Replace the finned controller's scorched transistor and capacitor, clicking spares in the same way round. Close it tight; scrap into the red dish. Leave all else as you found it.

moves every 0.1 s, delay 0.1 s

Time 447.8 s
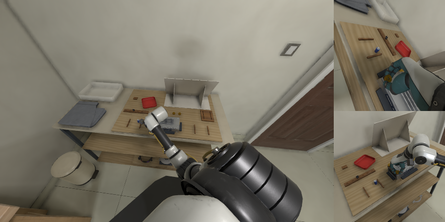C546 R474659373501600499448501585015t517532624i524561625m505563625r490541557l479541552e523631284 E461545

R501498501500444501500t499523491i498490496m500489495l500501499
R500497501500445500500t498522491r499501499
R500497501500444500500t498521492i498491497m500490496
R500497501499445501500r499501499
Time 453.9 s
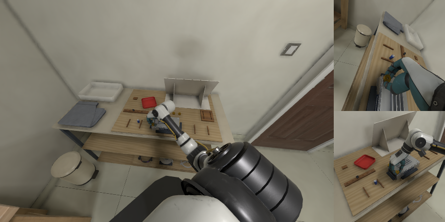C546 R474659373500600500406500534015t514532624i523563626m506561625r490542556l478542551e535625298 E461545

R501498499499445501500m500495498
R501498499499445500500
R501498498500448500500t502515495i498489496
R501498498500465500500t502512497i498490497m500496499
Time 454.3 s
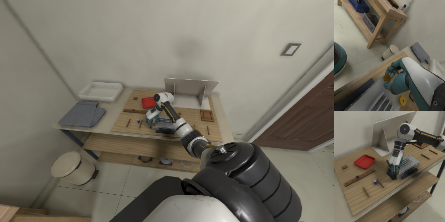C546 R474659373500600500408500461015t515532624i524564626m506561625r490543556l478542551e527616313 E461545

R501498498t502510497i498491497m500497499
R502498498500497500500t502511497
Rt502513496i498490497m500495498
Rt503515495m500494498
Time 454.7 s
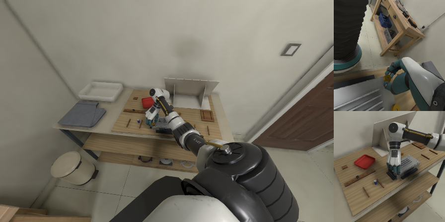C546 R475659373499600500425499434016t514531624i524563626m506561625r490543556l478542551e519610318 E461545

R501498499500502499500t502508498i499495498m500497499
R501498499500504499500t501500500i501500500m500499500
R501498499500516499500t500497500i500502500m500502500
R501499499501536499500t500495500i500504500m500504500
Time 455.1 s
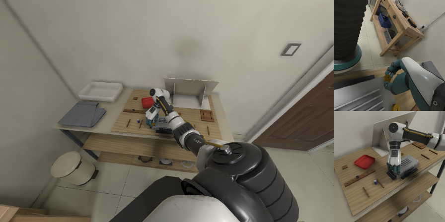C546 R475659373499600499424499435017t514531624i524564626m506562625r490543556l478542551e519611318 E461545

R501499498501551499500t501493500i499506500m500507500r500499502l500499501
R500498497501556500500t501495500m500507499r500497503l501497503
R499498498500558501500r500498506l500499504
R498498498501558501500i500500499m500501500r500499504l501499503
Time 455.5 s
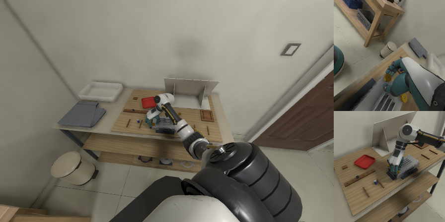C546 R475659373501600500401501488030t514524624i523570626m506569625r490541558l478540552e532620308 E461545

R497498498501557501500l500501504
R497497498501557501500i500499500r500500502l501499504
R498497499501558501500l500499504
R499497499501558500500r500500502
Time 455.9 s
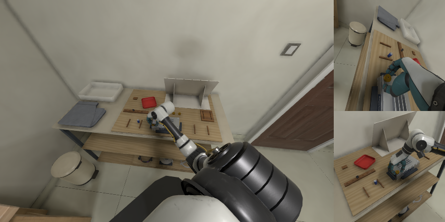C546 R474659372500600499421501561031t514524624i523570625m506570625r490540562l478540557e533628293 E461545

R499497499501557499500r500500502l500500501
R498497499501557499500r500500502
R498497499501557499500r500500502
R498498499501558499500
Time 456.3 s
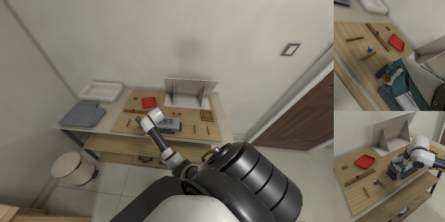C546 R475659373500600498487502599031t514524624i523569626m506570625r490540565l478539560e516631282 E461545

R498497500501557499500
R498497500501558499500
R498497500501558499500
R499498500501558499500
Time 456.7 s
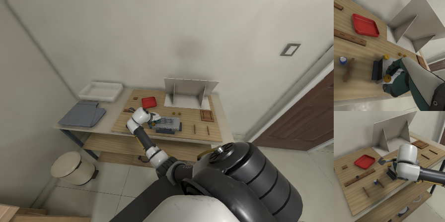C546 R474659372499600498561502580031t514524624i523569626m506570625r490540566l478539560e500626285 E461545

R500498500501546499500
R501497500501525499500
hold
hold
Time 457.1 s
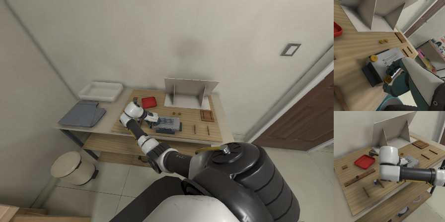C546 R475659373500600500595500531031t514524624i523569626m506570625r490540566l478539560e492616296 E461545

hold
R499499498500498500500t501504500i500495500m500495500
R499499498500497500500
R499499498500496501500t500504500i500494500m500495500
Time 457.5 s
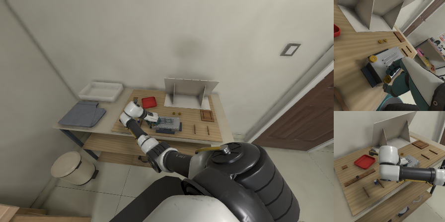C546 R474659373500600500595500531029t515525624i523568626m506569625r490540566l478539560e491616296 E461545

R500498499500495501500t500503500i500495500m500495500
R500498499500493500500t500503500m500496500
R500498499501488500500t500503500i500499499m501500500
R499499498501472500500t501506499i500496499m500497499
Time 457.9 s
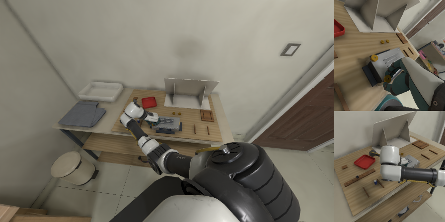C546 R474659373500600499593501537020t515528624i524562626m506563626r490540566l478539560e492618295 E461545

R499499498500456500500t502519494i499489497m500491496r500500497l501501498
R501498498500447500500t503530488i497483494m499485493
R501498498501445500500t502531486i497483493m499484492r500500497l501500497
R501498498501445500500t502530488i497483494m499484493r500500497l500500498
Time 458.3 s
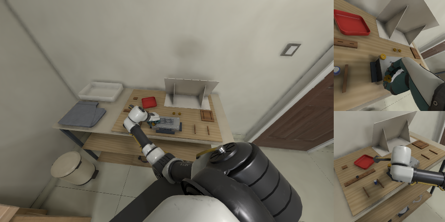C546 R474659373500600499563501578015t516531624i524561626m506563625r490540564l479540558e499625285 E461545

R502498498501444500500t501528488l500500498
R502498499501444500500t501526489i497485494m499486494r500500497l500500498
R502498499501444500500t500523491i498487495m499488495r500500497l500501498
R502498499500445500500t499519493i498489496m500490496l500501498
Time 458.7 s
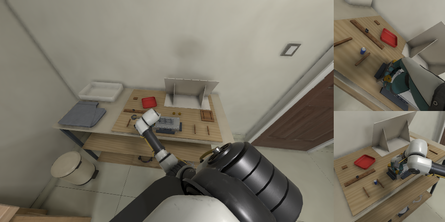C546 R474659373500600500492500600015t517531624i524560626m506562625r491540561l479540555e514631281 E461545

R502498499500445500500t498516495i498490497m500491497r500501497l500501498
R502498500500444501500t498515495i498491497m500492497l500501498
R502498500500444501500t498513496i498492497r499501498l500501498
R502498500499445500500t498512496m500493497r499501499
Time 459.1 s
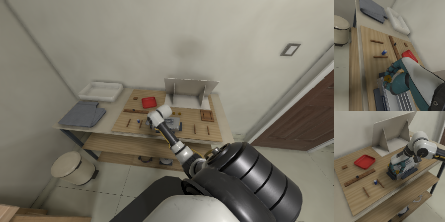C546 R474659372500600500425500567016t516531624i524561626m506562625r491541557l478541552e531629291 E461545

R501498501499445500500t498514496m500492497
R501498501499445500500t499517495i498489497m500490496r500502499
R501498501500444501500t500522492i498488496m499488495
R501498502500444501500
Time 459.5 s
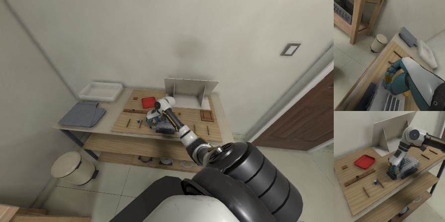C546 R474659372501600500400501498016t516531624i524561625m507562625r490542556l478542551e534621306 E461545

R500497501499448500500t499520493
R500497501499465500500t499519493m500489495
hold
R500497499t499518494i499490497m500490496
